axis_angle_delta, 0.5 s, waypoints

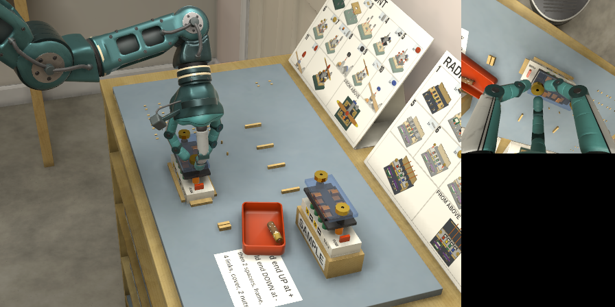R 508 -171 942, 0 1 -100, 47 88 1, 27, tips 0 -23 153, 18 10 153, -19 11 152. Base. Camera -174 -954 1737, 56 57 -61, 72 -69 2

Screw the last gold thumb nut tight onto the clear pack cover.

position: -0.2 0.0 -0.1; rotation: 0.00 0.00 1.00 59.5; gripper: 3.2; thumb: 0.0 -0.1 0.0; index: 0.3 0.2 0.0; middle: -0.2 0.1 0.1
base: 0.0 0.0 0.0
